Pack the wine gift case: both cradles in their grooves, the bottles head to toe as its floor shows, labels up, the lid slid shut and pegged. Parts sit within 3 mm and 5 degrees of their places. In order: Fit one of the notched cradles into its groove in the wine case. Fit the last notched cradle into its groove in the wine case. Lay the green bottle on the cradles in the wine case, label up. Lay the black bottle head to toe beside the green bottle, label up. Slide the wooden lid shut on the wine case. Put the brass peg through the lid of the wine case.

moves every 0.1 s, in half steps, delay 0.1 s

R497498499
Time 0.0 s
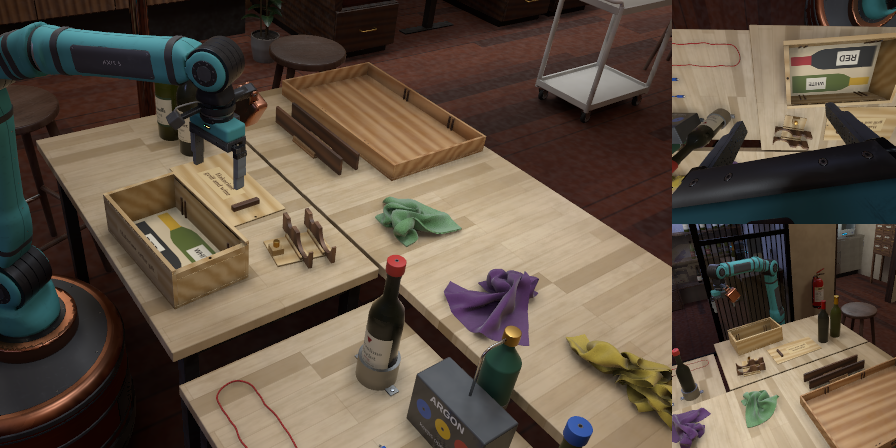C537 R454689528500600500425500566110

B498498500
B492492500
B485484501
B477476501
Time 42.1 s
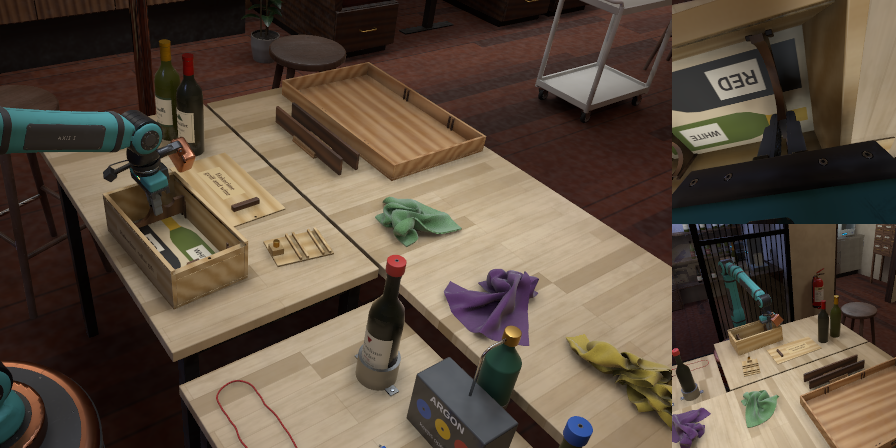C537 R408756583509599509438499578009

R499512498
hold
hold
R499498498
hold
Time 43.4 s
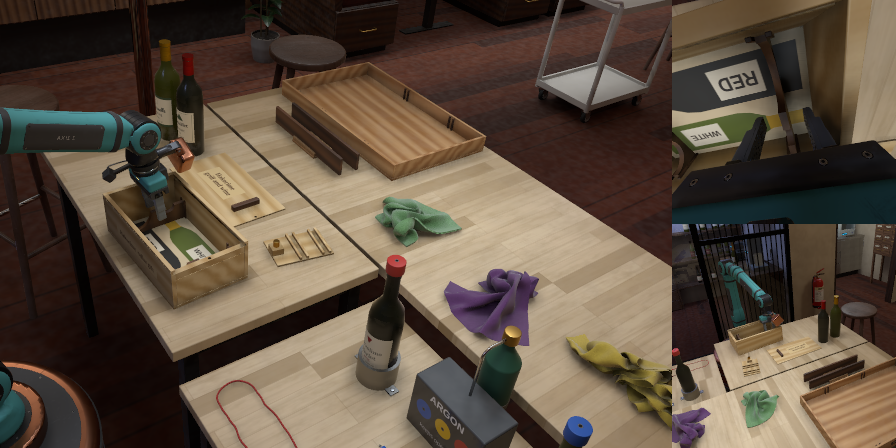C537 R408754583509599508438500578052

R498416501500498500500
R493418512496488498500
R487420523491476494500
R476430550485458488500
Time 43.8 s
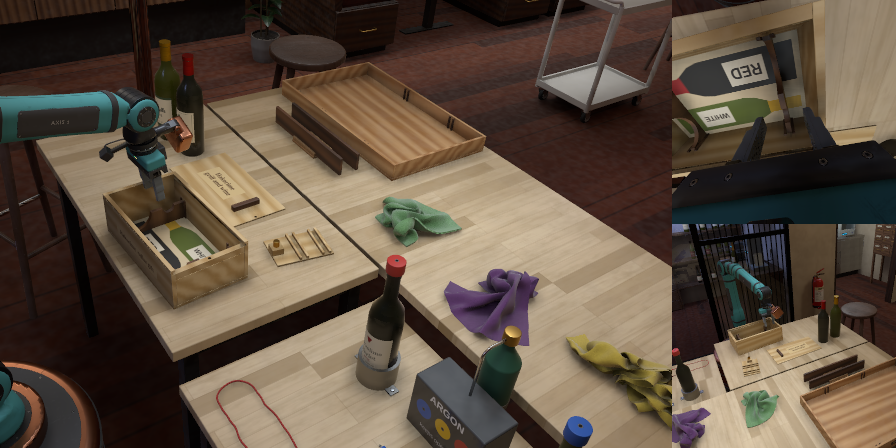C537 R408740584510599507435501576052

R465440574478446486500
R457452594474438483500
R453460606474436483500
R451468610473434484500
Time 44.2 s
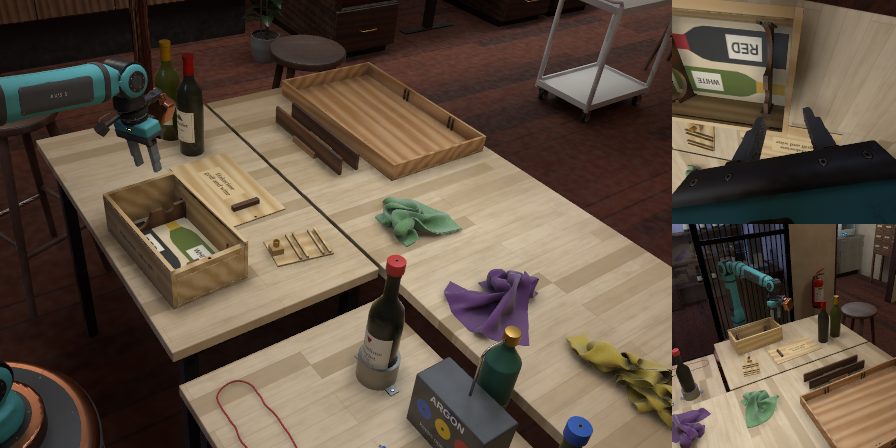C537 R402730597518598499415516550052

R451472614473434484500
R452478616470436484500
R454480619470438484500
R454482619468438485500
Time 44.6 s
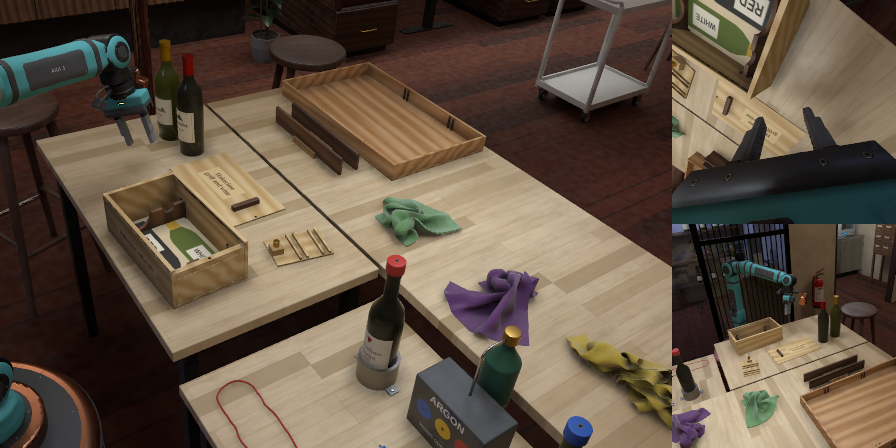C537 R394725617530595491405530509052

R458484621468438485500
R458486621467438483500
R461488622465440483500
R462490624463440484500
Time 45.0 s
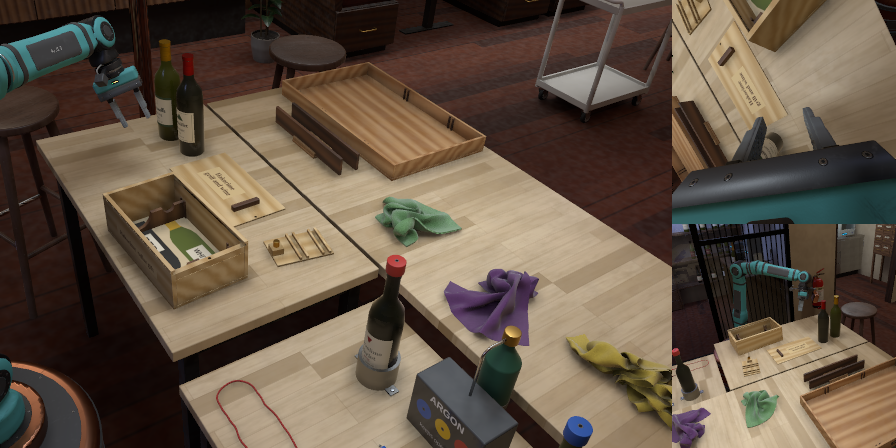C537 R387723639543589486413537467052

R465492624462442482500
R466494626462442482500
R468496625461444481500
R473498626458444480500
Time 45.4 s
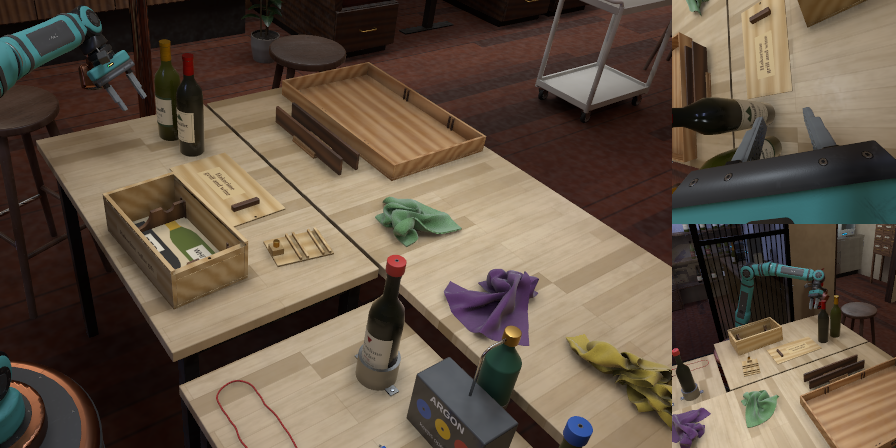C537 R380722662557580484435532431052

R478502625457446478500
R481504626454448478500
R487508624456452477500
R498514616460458479500
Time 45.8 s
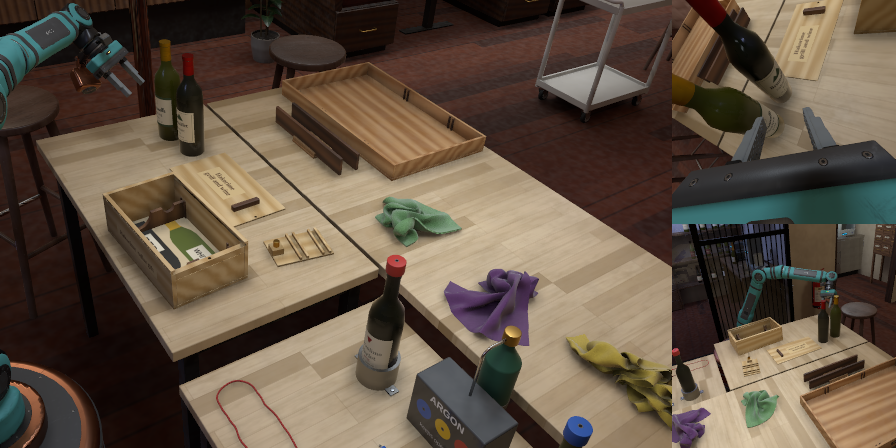C537 R376722684572568484465516408052

R508520603466468482500
R523522567478480488500
R528522532
R525514505
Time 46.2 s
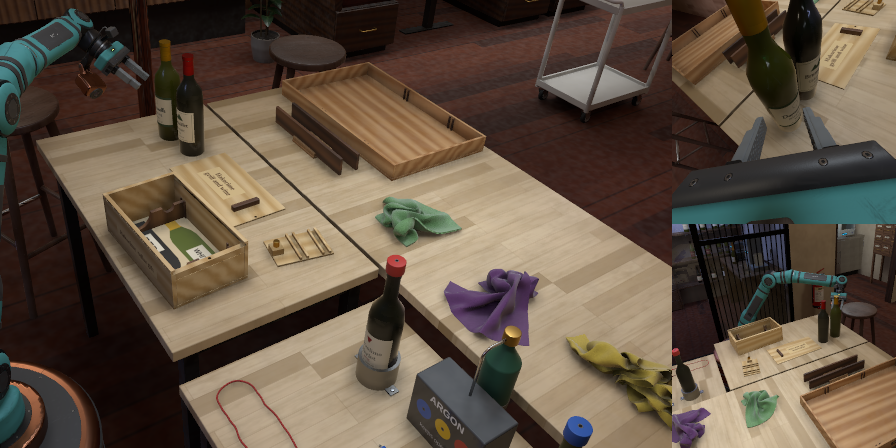C537 R378727701581558486483499401052

hold
R504500499
R502498499
hold
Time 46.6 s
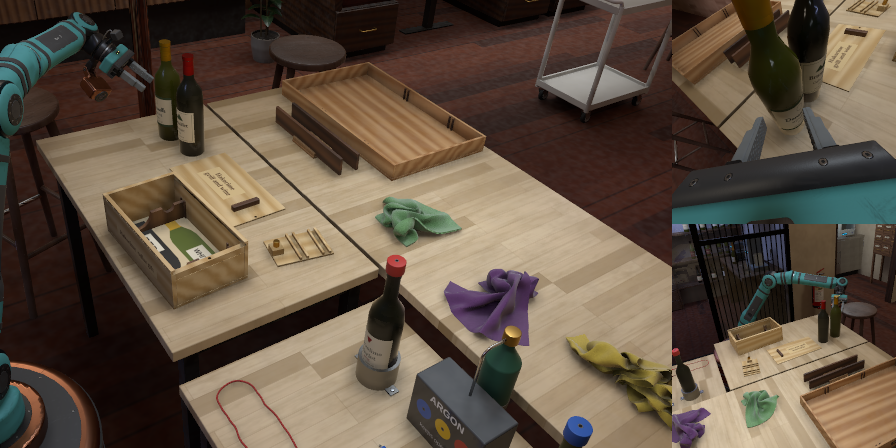C537 R380728702581557486484499401052

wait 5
R499496496
hold
hold
R509502496500500500540
R522510493500498500540
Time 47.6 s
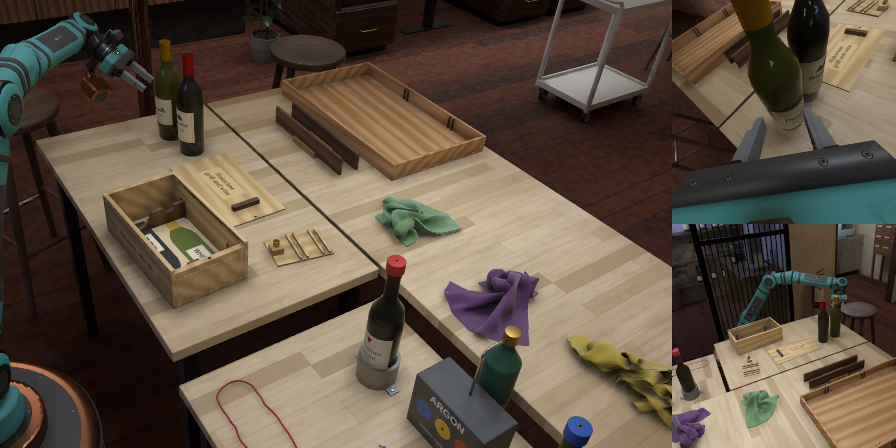C537 R380728701581557486484500401052

R539522491502498499540
R554532488502498499521
R563540487
R565542486
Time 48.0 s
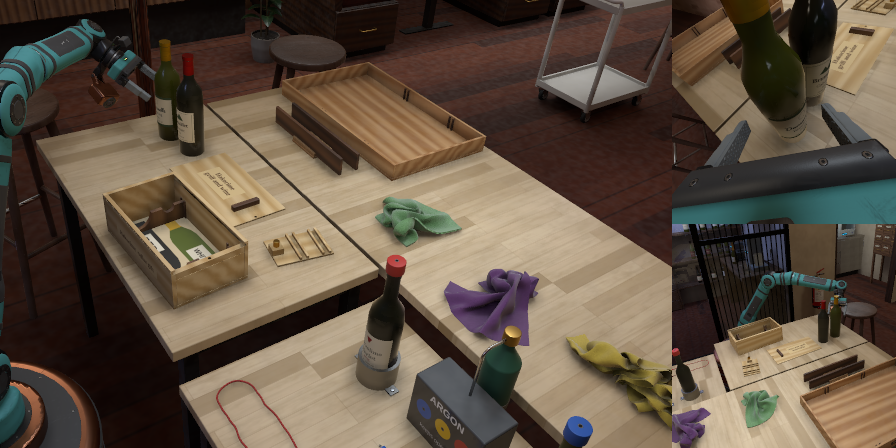C537 R387733700581557487485500401100

R553534489
R538522492
R520512494
hold
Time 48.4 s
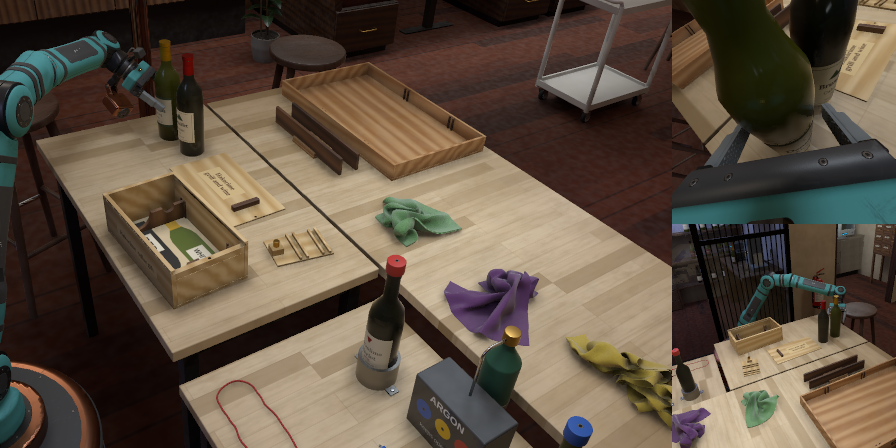C537 R396739699581557487485500401100

hold
hold
R501496497501500502460
R501496497501500502460
R501496497500500500460
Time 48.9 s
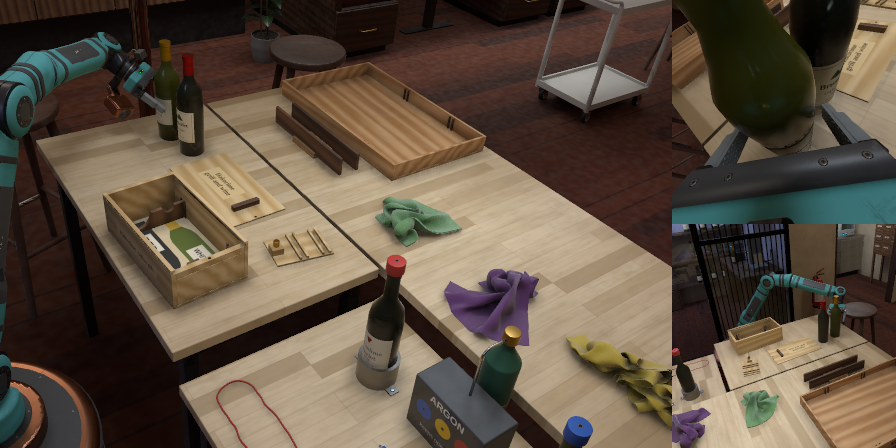C537 R397740699581557488485500401092

R501496497500500500460
R501494497500500500490
R501484497500500500490
R499470496502500499490
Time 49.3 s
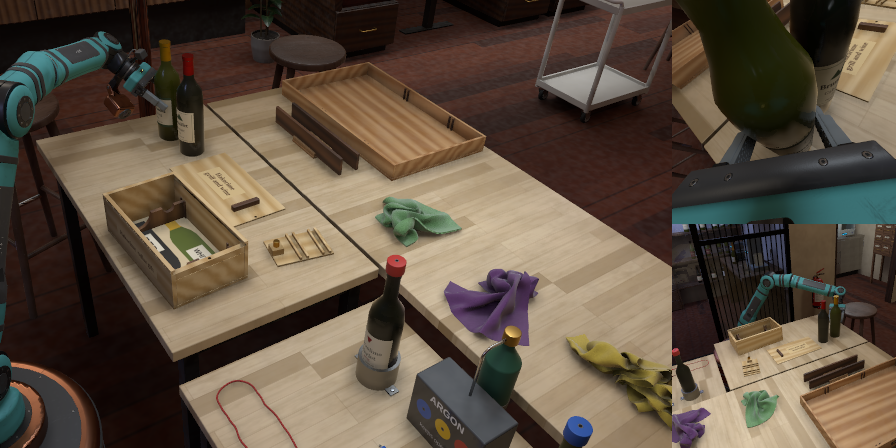C537 R397740699581557488485500401073

R497442495509502499500
R491412489519506497500
R481384479538514496500
R473376467555520497500
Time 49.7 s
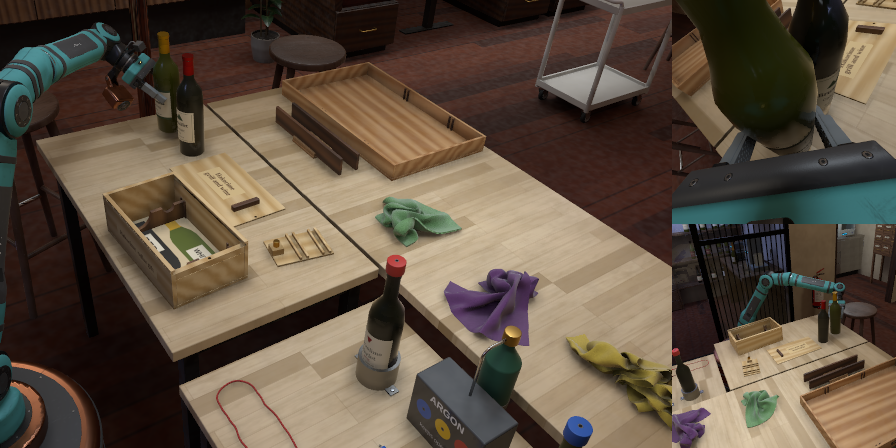C537 R396731698581558490483507402073

R469372453565524497500
R470380443568526501500
R473390438566528502500
R476400435567528503500
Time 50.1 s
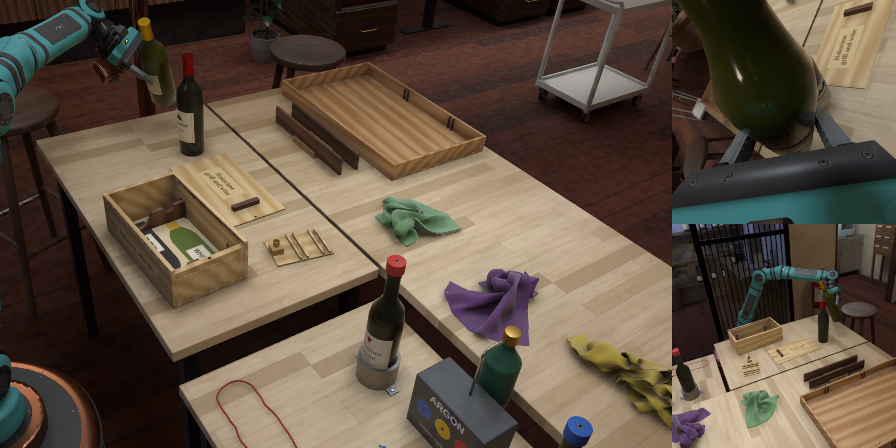C537 R391711690580559501469543415073

R480406430565530504500
R482412423567530506500
R487420420565532507500
R491428417565532507500
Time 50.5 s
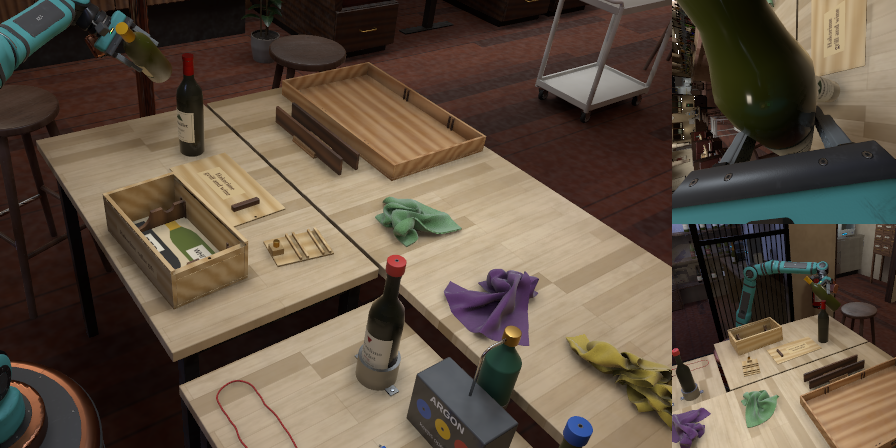C537 R387694677579560512452573452073

R496436414563534508500
R499444412562534509500
R504452408561536512500
R506458407561536512500
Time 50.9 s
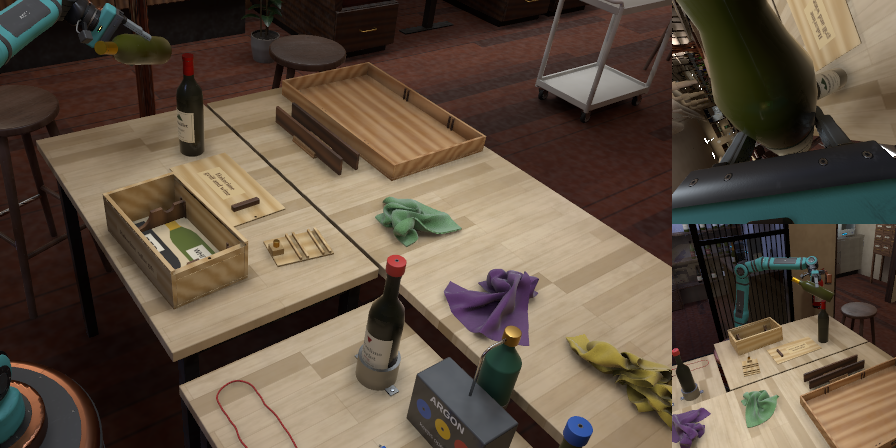C537 R387685662579559518442581493073

R512464406562538514500
R514472402561538512500
R520480400559540513500
R523488398559540513500
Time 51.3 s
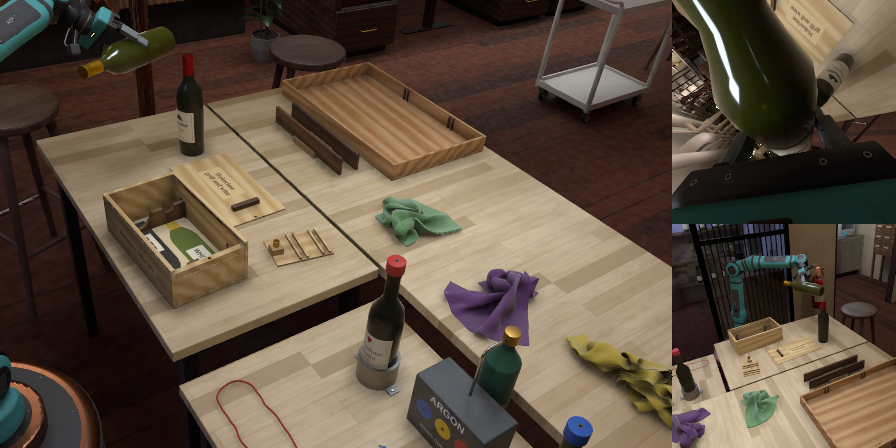C537 R389681648579558521439572532073

R528494397558542514500
R531500395558542514500
R536508392557544513500
R539514392557544513500
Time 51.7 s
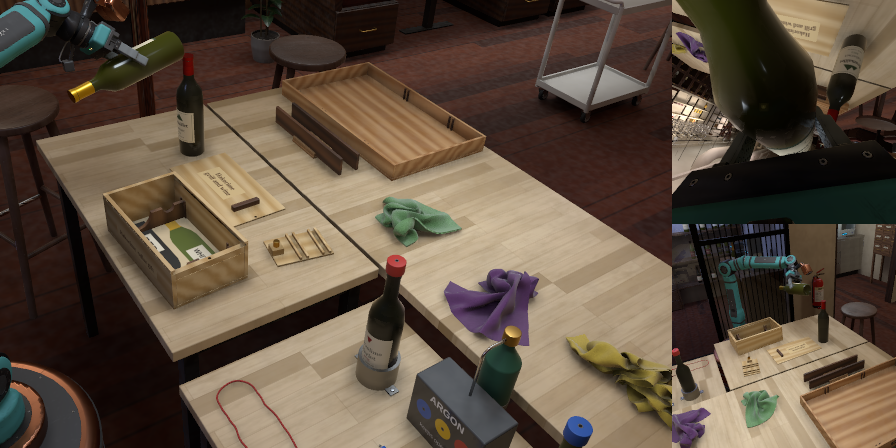C537 R394682630579558521446548569073

R544522389557546513500
R547528390555546514500
R549536390554548512500
R552540391553548511500
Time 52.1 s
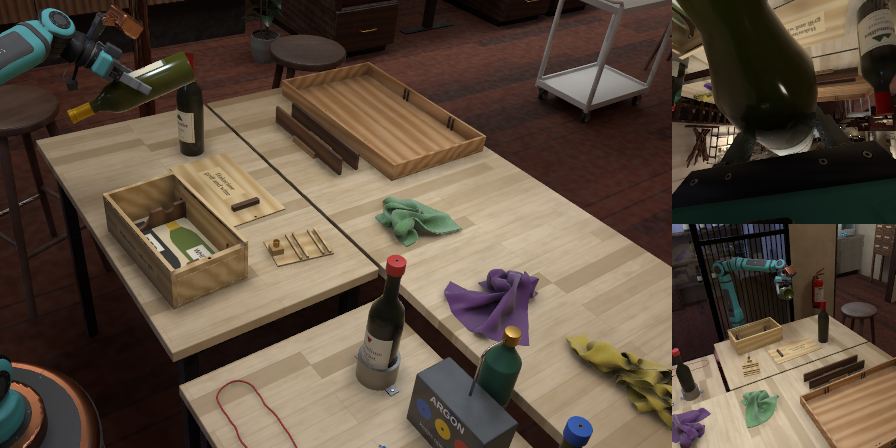C537 R403687611580558518467516593073

R557546390552550509500
R559552391550550507500
R561558392549552508500
R562562394548552507500
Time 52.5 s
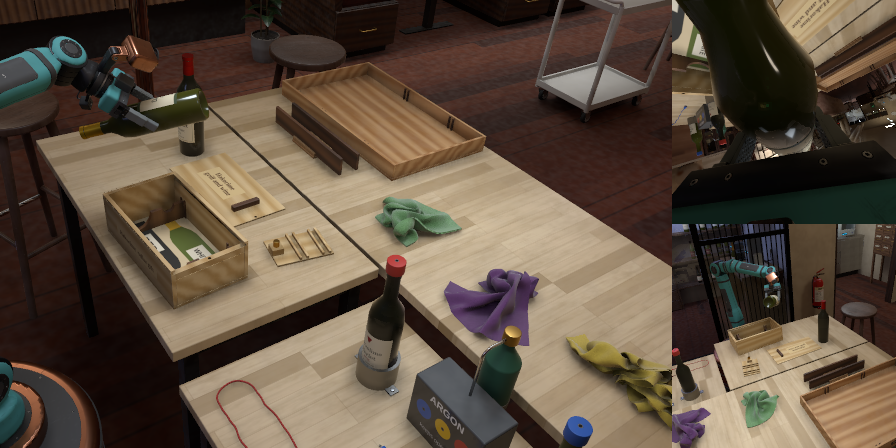C537 R413697593581558512497483599073

R564564397547552505500
R566572401547552505500
R564570405547554502500
R562572409546554501500
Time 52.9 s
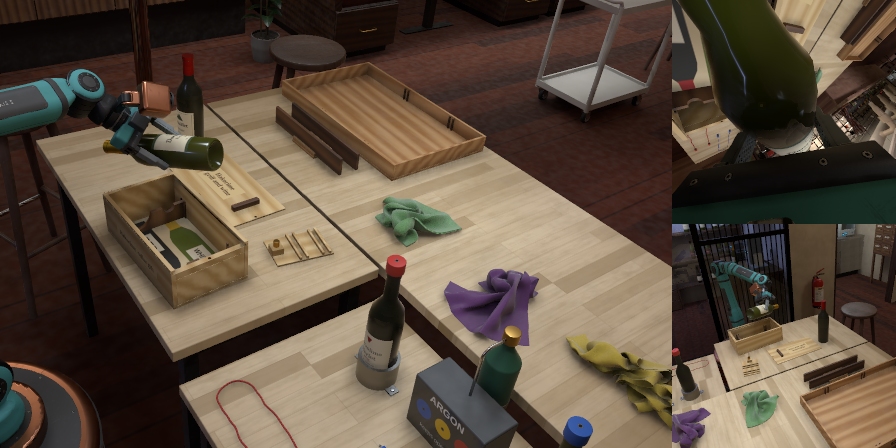C537 R424710575580560504529456585072

R557568416543554500500
R551564428540552499500
R537548451532542498500
R522532471524530496500
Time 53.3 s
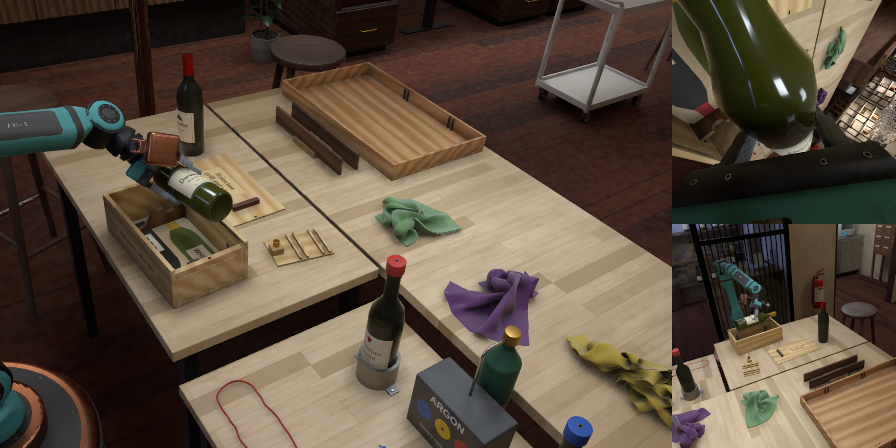C537 R435724560579561493555435553072

R507516488512516497500
R499508496
R497502499501502497500
hold
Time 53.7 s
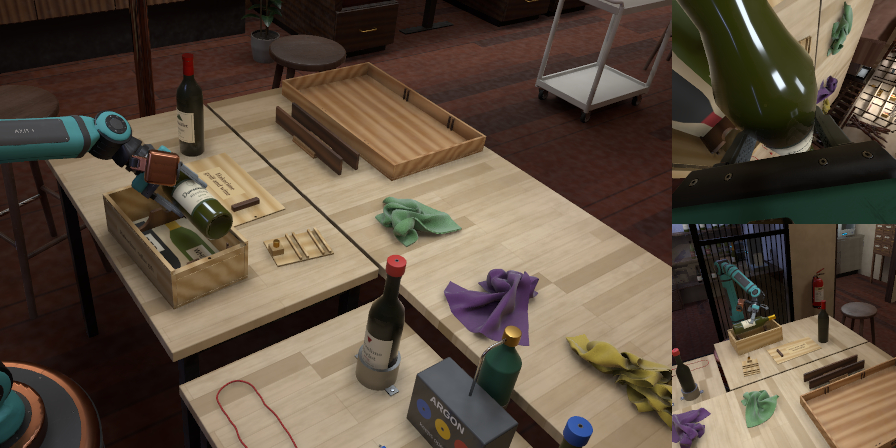C537 R437728558579561491558432545072

hold
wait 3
R496492501
R496492501498500497500
hold
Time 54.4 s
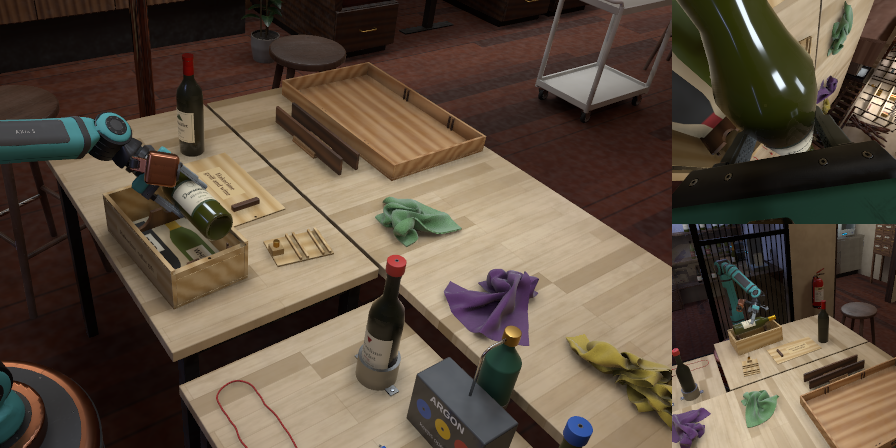C537 R437728558579561490558432545072

hold
hold
R497502499
R497512499499500496500
R498528501
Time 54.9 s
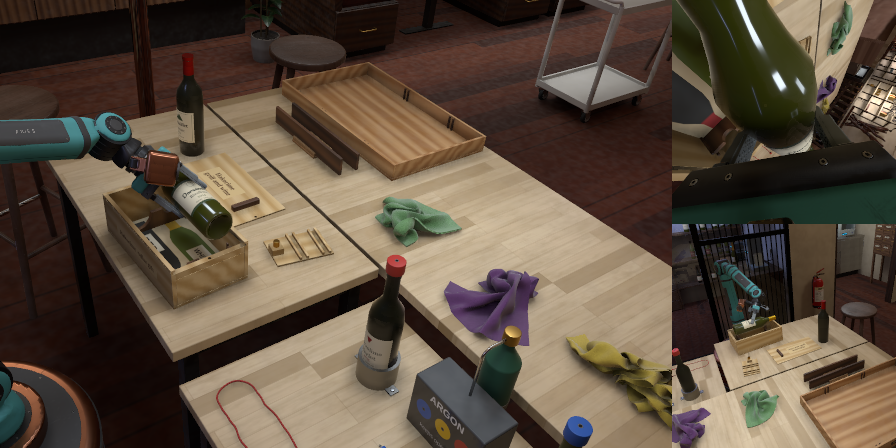C537 R436728559579560490557432546072

R498540501499502496500
R498556501
R500566500
R500568500499500498500
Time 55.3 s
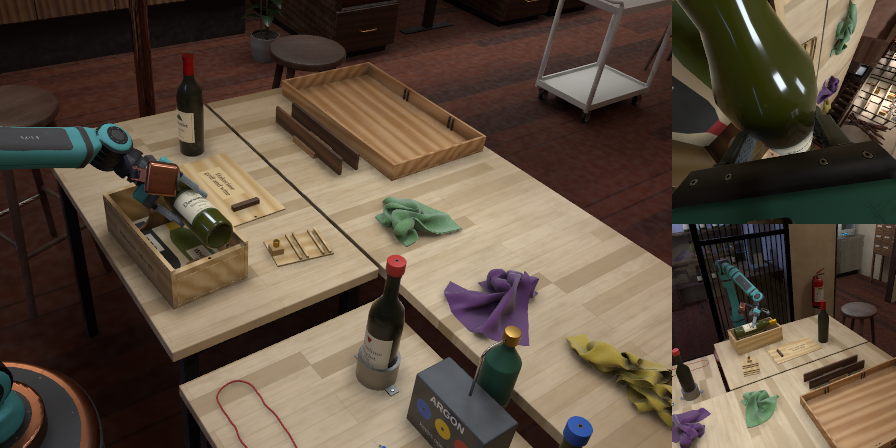C537 R437738559580559489557431545072

R500562500
R499550503
R501538502
R501528502
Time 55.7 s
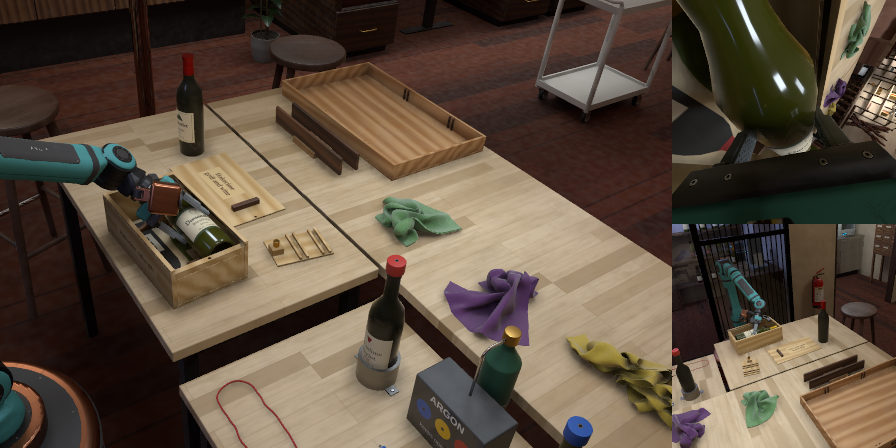C537 R437749559580559489557431546072

R501522502
R498516501
R497508499
R497502499
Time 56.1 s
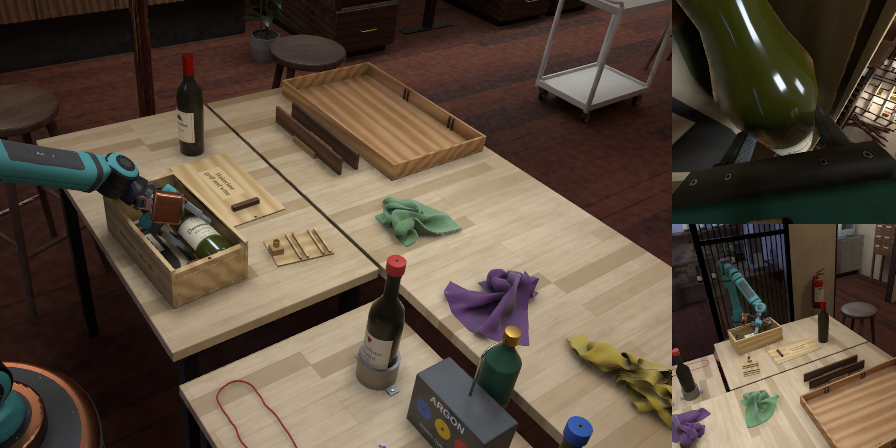C537 R438754560580559489557431546072

hold
hold
R499500498500500500510
R497498499500500500504
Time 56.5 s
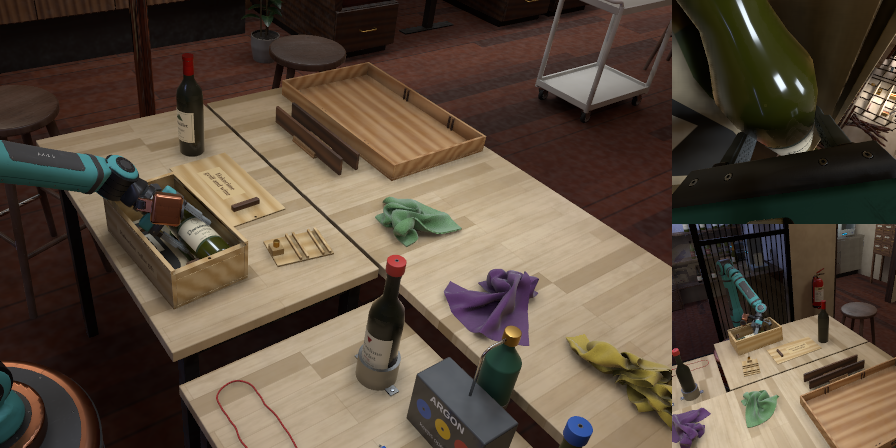C537 R438755560580558489556431546072

R491492501498500504500
R482484502494500509500
R470472506484500520500
R462460508477500527500
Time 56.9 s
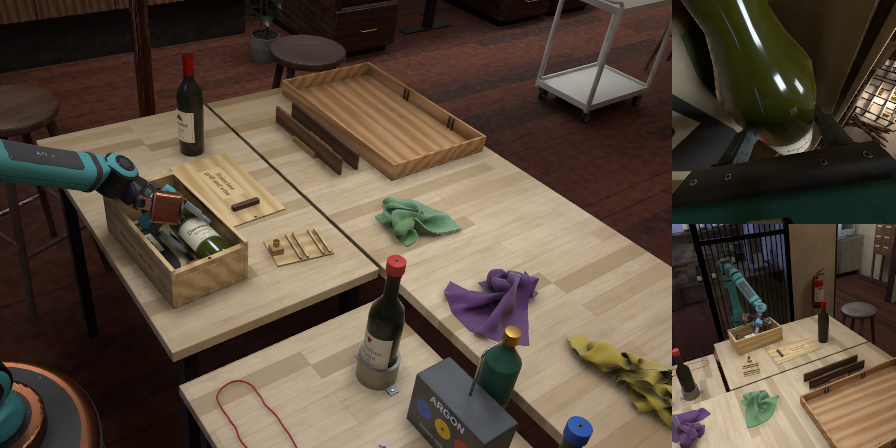C537 R437754560579560488558433546076

R457448512477500530500
R460442512479498523500
R464446514475486517500
R467456515467472512500
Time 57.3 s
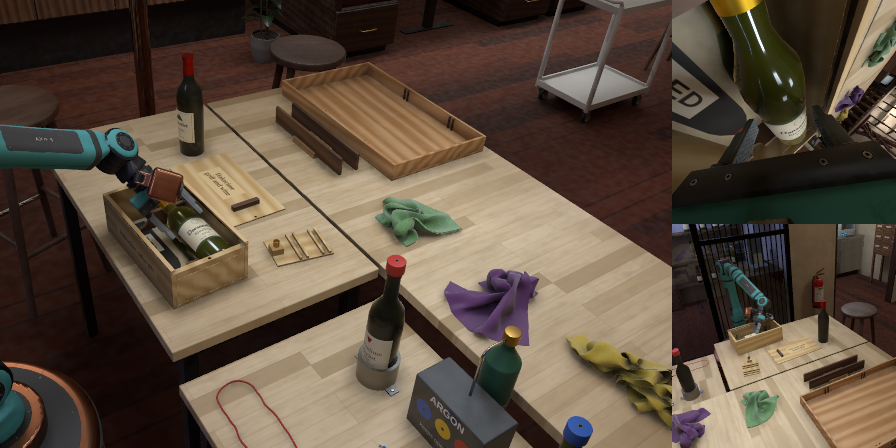C537 R430746562569570480567449554076

R463462520460458512500
R456464527455452511500
R448462537452448511500
R445462544450448512500
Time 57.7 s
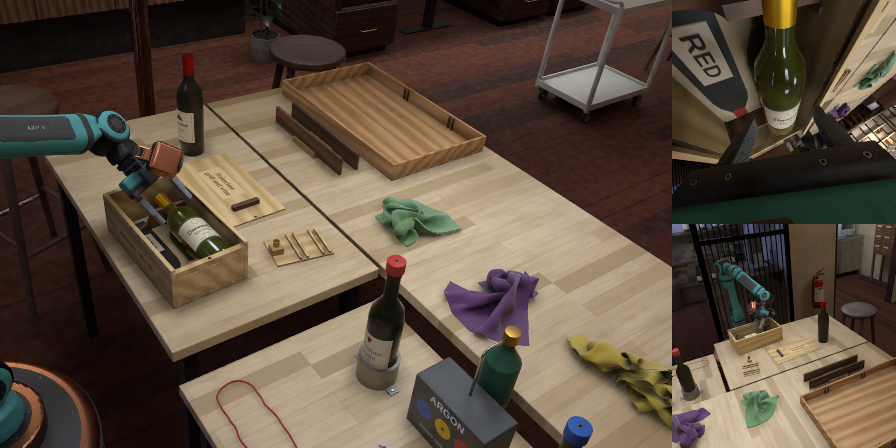C537 R424739566568570479556469577076

R446462548450448512500
R447464550450450512500
R448466556450450512500
R449468560450450512500
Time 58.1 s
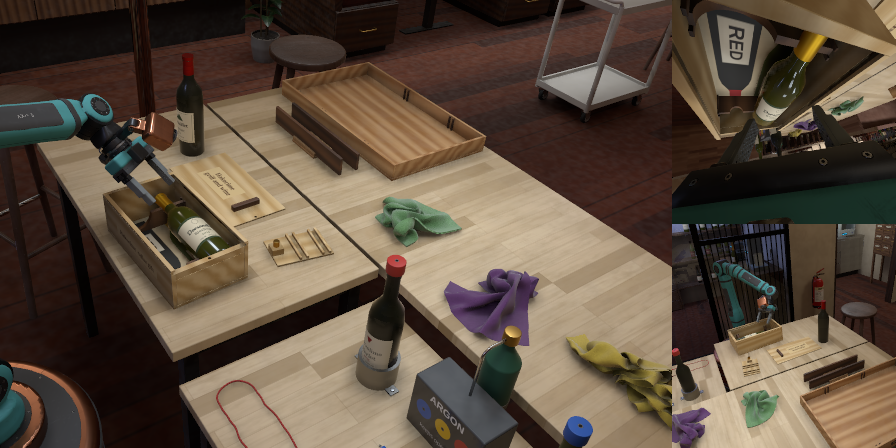C537 R413732575570568479526503597076

R451470564448448513500
R453472567448448513500
R457472569449450510500
R459476573449450510500
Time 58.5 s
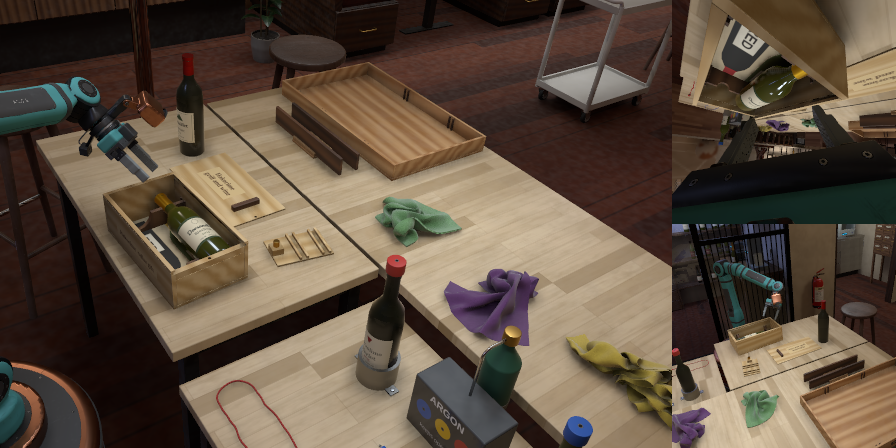C537 R406728585571567480498531595076

R462478573449450510500
R464478577447452511500
R467482580447452511500
R469484583447452511500
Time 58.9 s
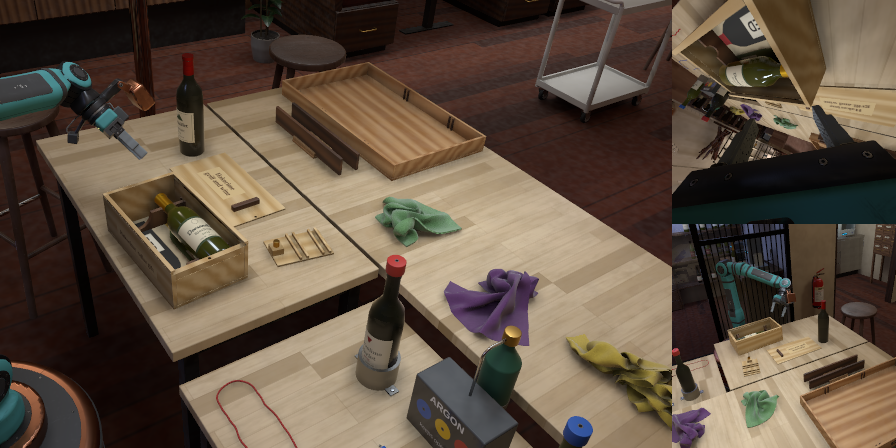C537 R399723600573565480466560572076

R473486585447452511500
R476486586446452509500
R479488588446452509500
R481490590446452509500
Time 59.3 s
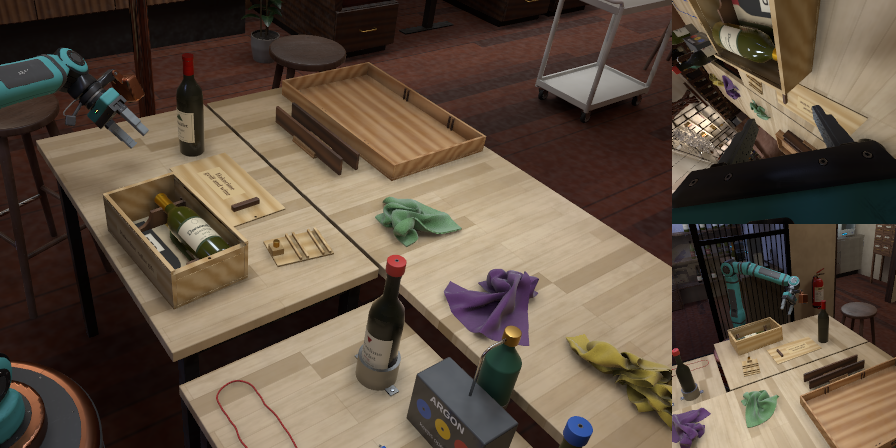C537 R394721614574564480447574541076

R486492591446452509500
R488496594446452509500
R491498595446454509500
R495500597445454508500
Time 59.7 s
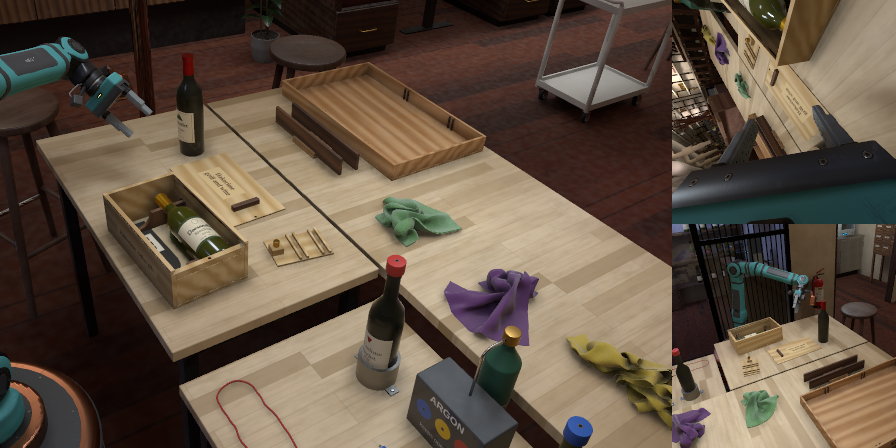C537 R391720630576562482437577498076

R498502598445454508500
R500504598445454508500
R505506598445454508500
R508508598443454509500
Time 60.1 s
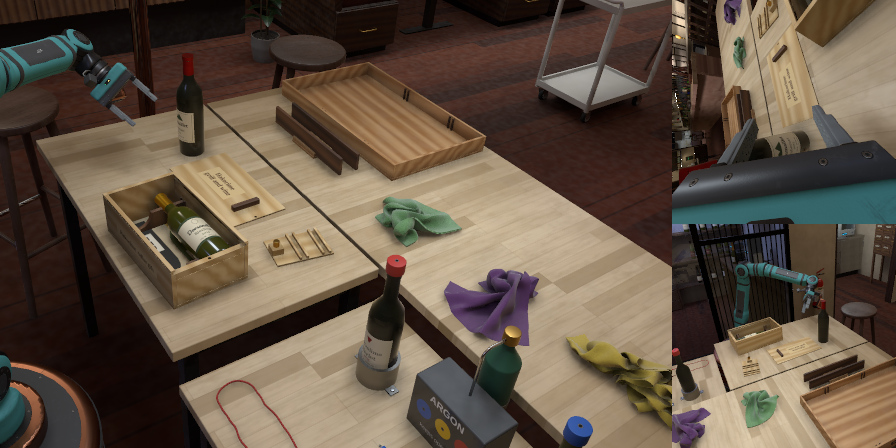C537 R391721648578560482439566456076

R512510598443456509500
R514512597442456507500
R519514593444456506500
R522514587444456506500
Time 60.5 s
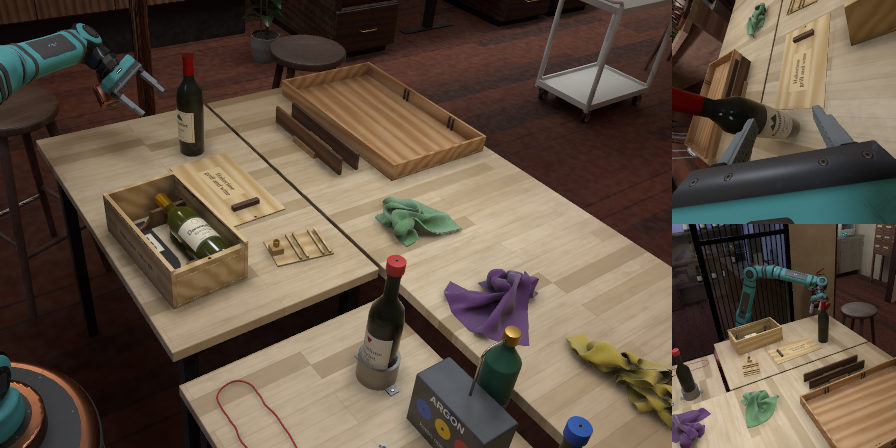C537 R393723668580558483456537418076

R522514572447458507500
R522514555451462506500
R523512531463472503500
R522512512479484502500
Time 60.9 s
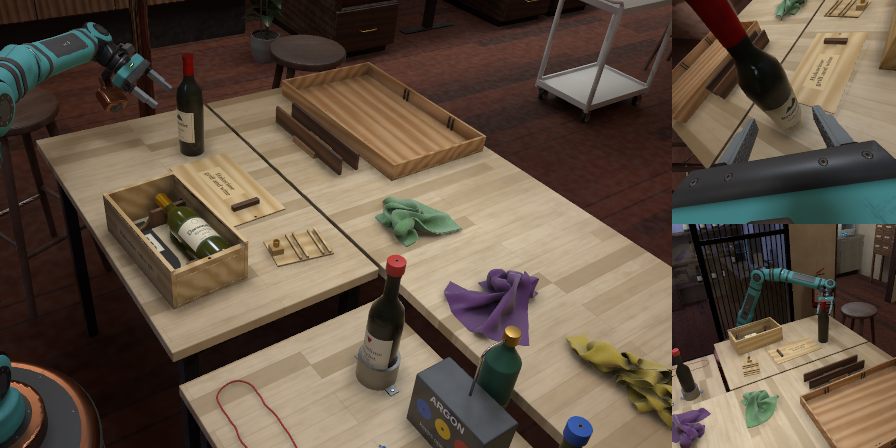C537 R396726680581557485475510404076

R517508501491492501500
hold
hold
R501498497
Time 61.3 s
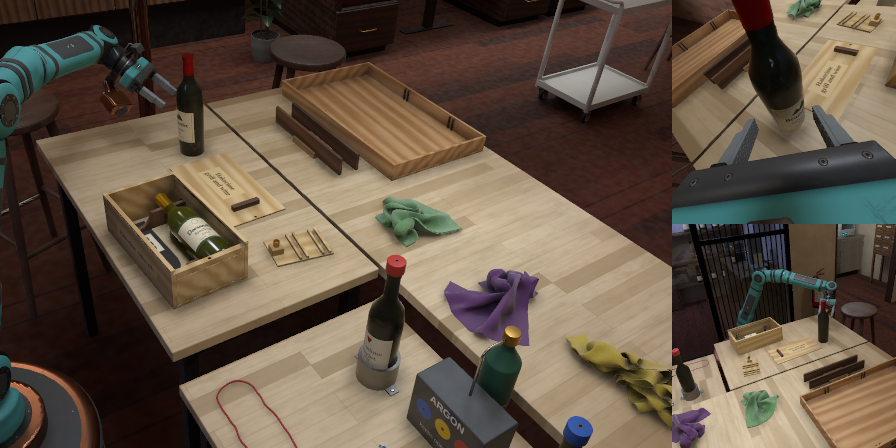C537 R400728681581556485482500402076

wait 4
R501496494
hold
hold
hold
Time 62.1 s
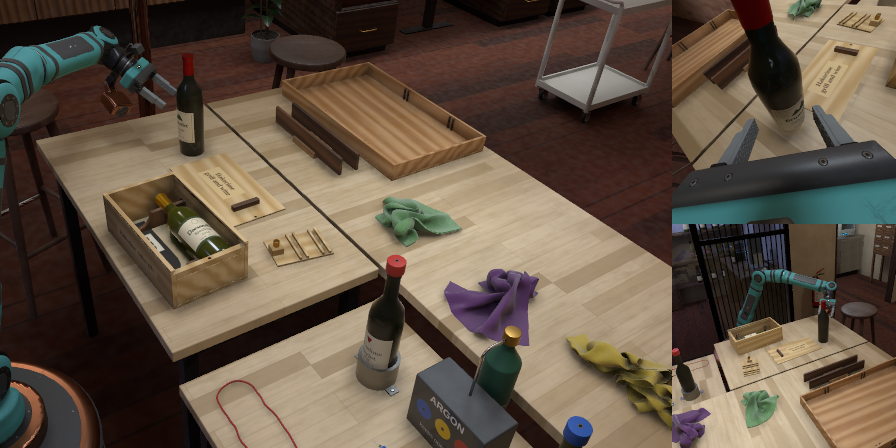C537 R400728681581556485482500402076

hold
R509502496500500500524
R520510494
R540524492500502500500
R554534491
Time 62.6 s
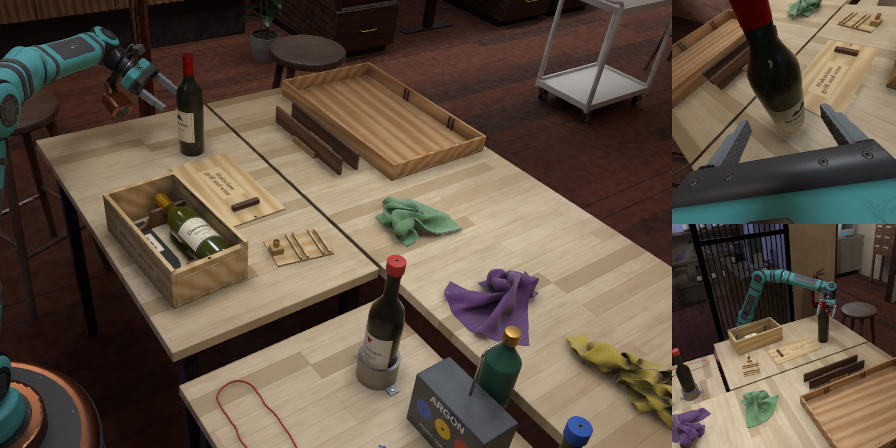C537 R401729681581556485482500402100

R564540488
R565540486
R553532486
R538524489
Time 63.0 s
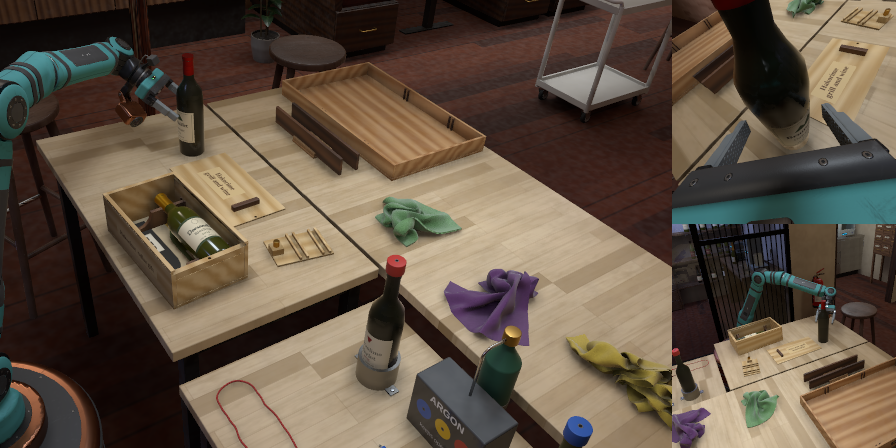C537 R411736679581556485481500402100

R520512494
hold
hold
hold
